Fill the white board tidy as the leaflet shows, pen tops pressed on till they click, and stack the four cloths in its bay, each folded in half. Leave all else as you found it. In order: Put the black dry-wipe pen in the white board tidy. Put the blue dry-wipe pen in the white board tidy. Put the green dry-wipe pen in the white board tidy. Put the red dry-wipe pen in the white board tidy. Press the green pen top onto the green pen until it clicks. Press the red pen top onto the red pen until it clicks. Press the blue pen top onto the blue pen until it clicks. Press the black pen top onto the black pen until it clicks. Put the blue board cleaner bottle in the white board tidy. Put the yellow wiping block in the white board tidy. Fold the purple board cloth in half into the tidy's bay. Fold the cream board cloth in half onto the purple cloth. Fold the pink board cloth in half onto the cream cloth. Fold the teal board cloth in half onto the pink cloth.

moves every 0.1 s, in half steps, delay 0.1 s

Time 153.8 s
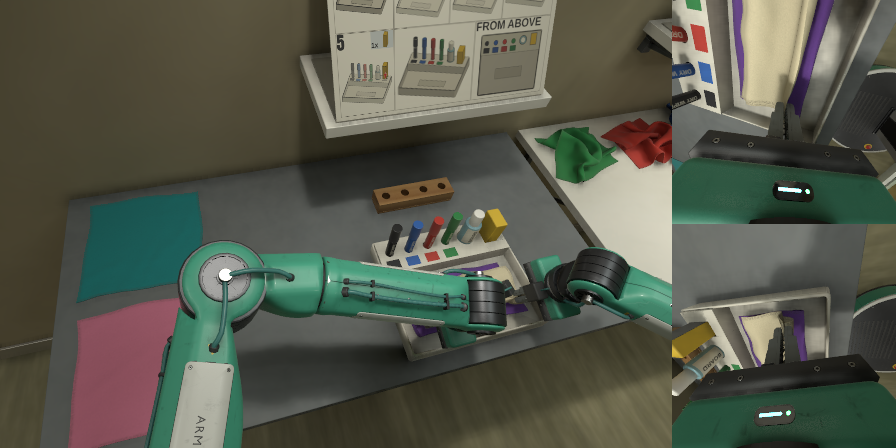C555 R609691337492596528525529408004e687633265 L560690323493596528525529408003e473616302

R503518482504500501500 L503518482
R501512488504500501500 L502512486504500501500
R500504492
L499500496
hold
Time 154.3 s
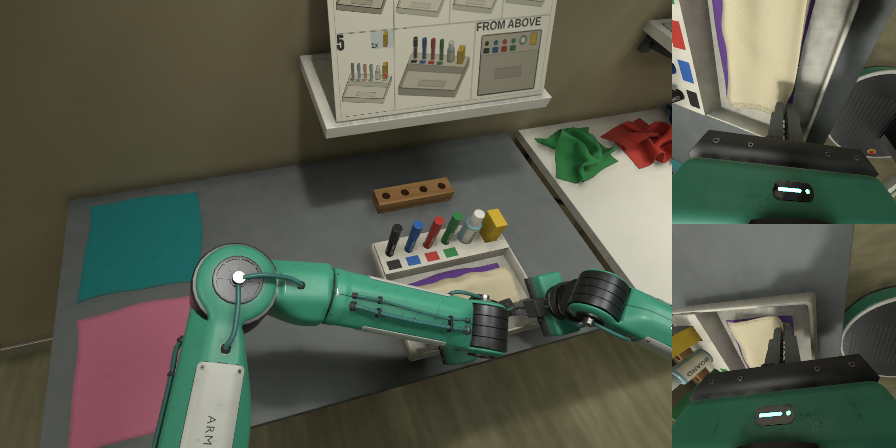C555 R610695333491594532525533409004e689635259 L561695319492594532524533409003e475617302

hold
R497490503499500498500 L497490503498500499500
R497480510497500497500 L495480509494500498500
R494470515492500498500 L493470517492500498500
R493464519490500497500 L492464521492500498500
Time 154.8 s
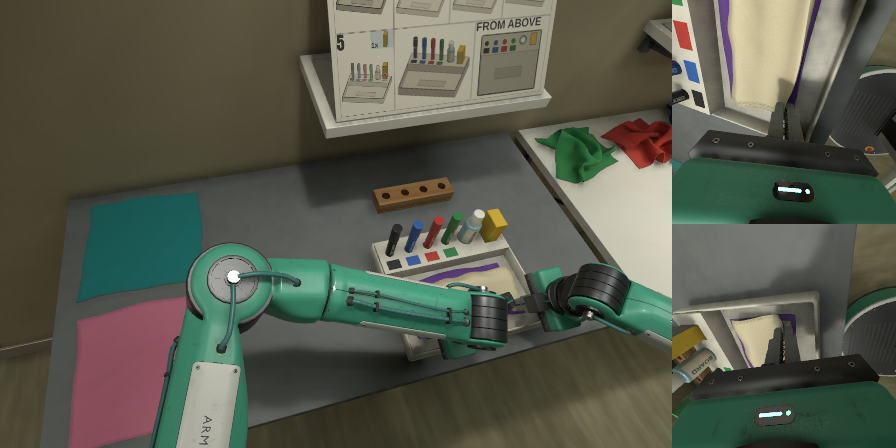C555 R610692335492596528525529408004e688634263 L560691322492596528525529408003e473617302

R493460523493500496500 L492462521492500498500
R492462523492502498500 L492462521490500497500e492486498
R492462521492502498500 L492462523492500498500e492488498
R493462523493500496500 L491462524492500498500e490496499
R490464526491500495500 L491466524490500497500e492500500
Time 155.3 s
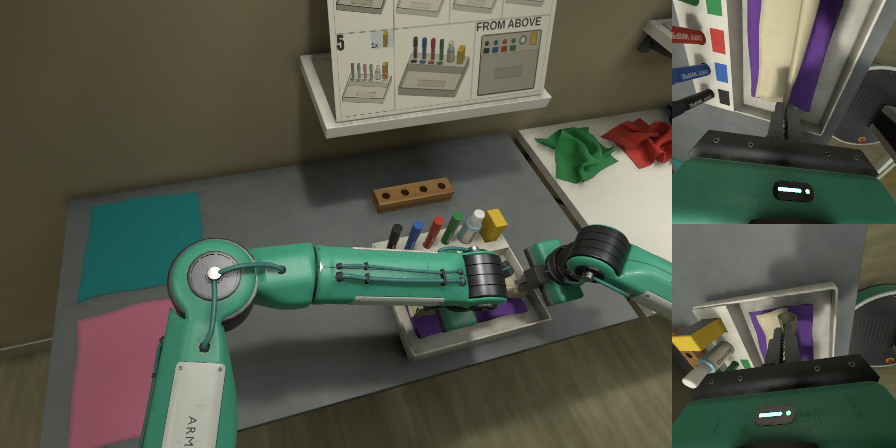C555 R608682341495598521525522406004e685630271 L558682328494598521525522406003e470614302

R490466528490500497500e480470542 L490468526490500497500e496496499
R492468529490500497500 L490468528490500497500
R492468529490500497500 L490468528490500497500
R490470528490500497500 L490470528492500498500
R490468528490500497500 L492468529492500498500
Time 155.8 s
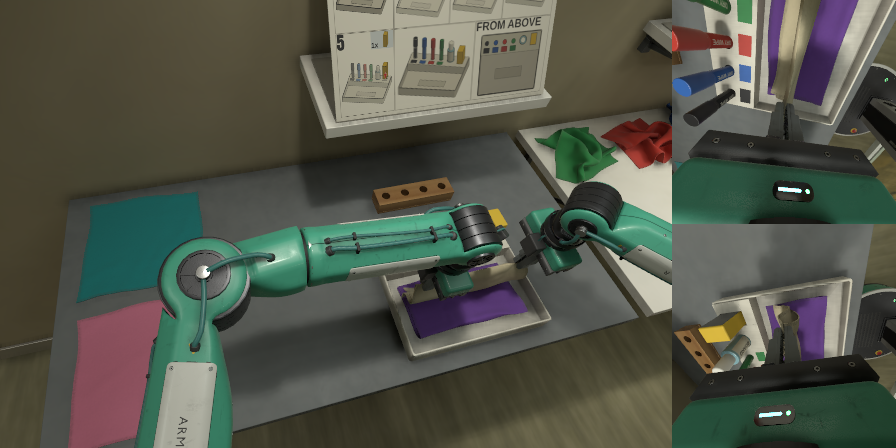C555 R606673350497599511525511404004e678622285 L556673337497599511525511404003e468613301

R490468526490500497500 L492468527490500497500
R490470526491500495500 L490470526490500497500
R491472524495500496500 L491472524492500498500
R492472523496500499500 L491474524494500498500
R493472523496500499500 L492472523496500499500
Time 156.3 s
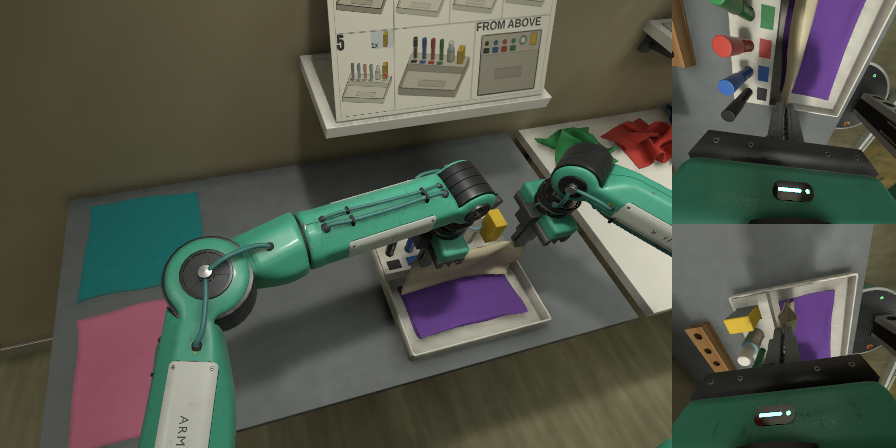C555 R603666357499600504526504403004e673617292 L554666344499600503525503403003e470613301

R494474521494500498500 L492474521496500499500
R493478517 L493480517
R495484511498500499500 L495484509498500499500
L498490501
hold
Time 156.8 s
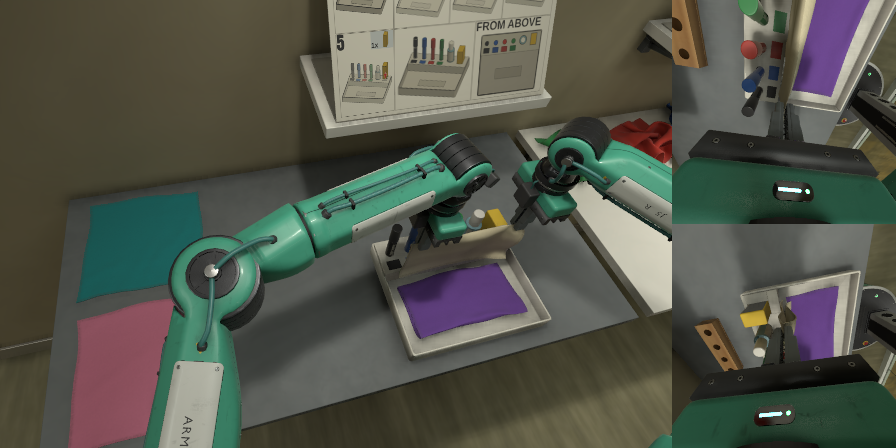C555 R602661363500600500526500403004e669614297 L553660349500600499525500403003e472612301

R499498498
hold
hold
hold
hold
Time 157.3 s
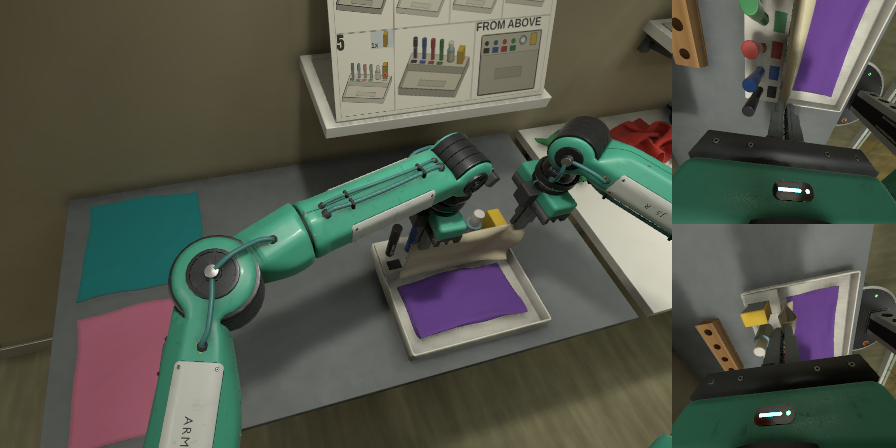C555 R602661363500600500526500403004e668614297 L552660349500600500525500403003e472612301

hold
hold
hold
hold
hold
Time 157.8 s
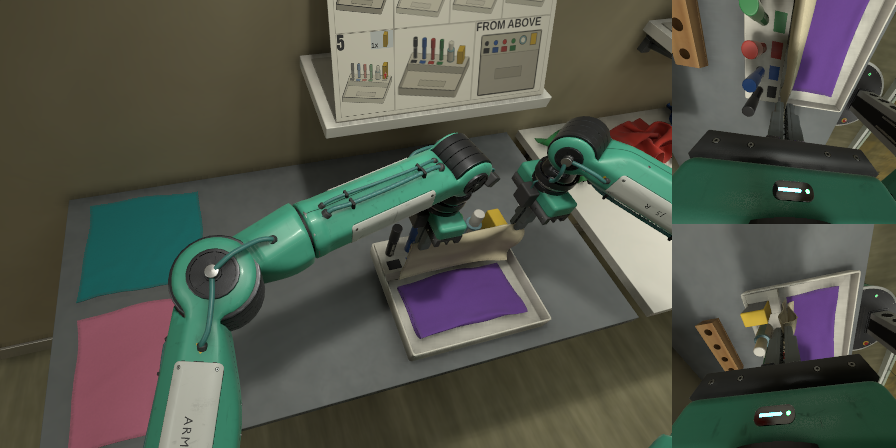C555 R602661363500600500526500403004e669614297 L552660349500600500525500403003e472612301

hold
hold
hold
hold
hold
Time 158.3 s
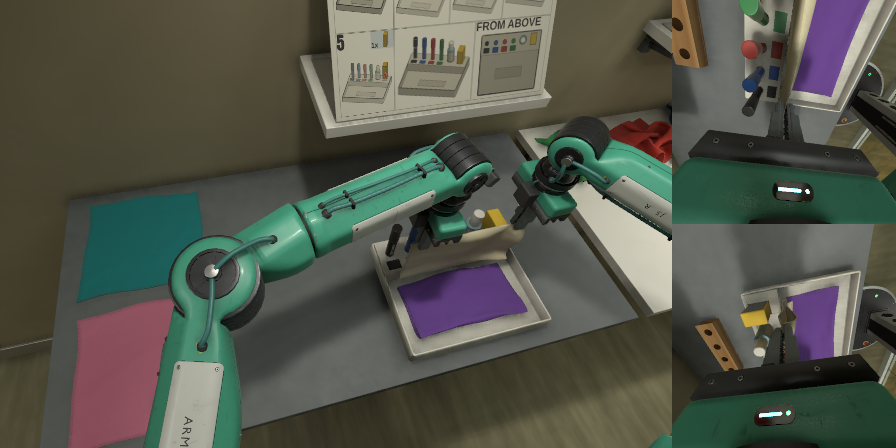C555 R602661363500600500526500403004e669614297 L552660349500600500525500403003e472612301

hold
hold
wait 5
R499504498 L498506499
R498514499 L498514499
R498524499 L498524499
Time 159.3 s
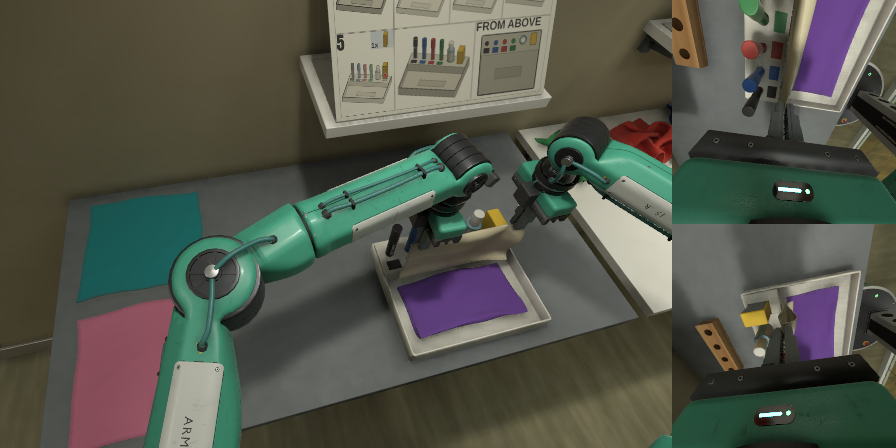C555 R602662363500600500526500403004e669614298 L552662349500600500525500403003e472613301

R498528499501500498500 L498528499e500510500
R500524494 L498526493502498499500e496506501
R501518488502500501500e506502493 L499518487504498499500e495510503
R503510482506500502500 L504512480504500501500e498508501
R505504476506500502500 L505506476506500502500
